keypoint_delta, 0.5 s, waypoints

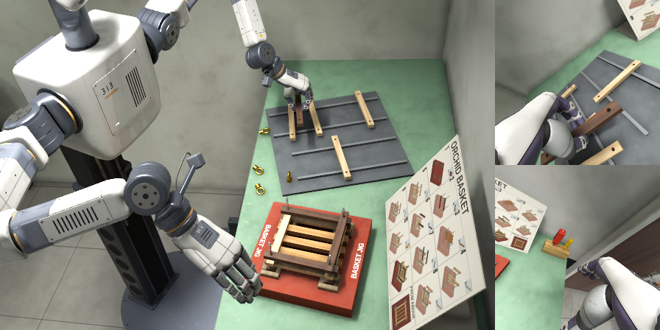R -132 770 511, 0 100 0, 87 0 -50, 96, tips 15 -12 123, 21 106 124, 4 106 125, -13 107 122, -28 104 102. L 37 1061 1319, 1 100 0, -100 1 4, 14, tips 15 -31 124, 23 -60 125, 6 -60 125, -10 -40 59, -21 -40 53. Base. Camera 1198, -9 70 71, 99 12 0

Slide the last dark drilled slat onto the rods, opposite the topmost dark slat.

R500500500 L473457350513500501485501498t501479493i499510496m499511496r500499498l500499498 B500500500
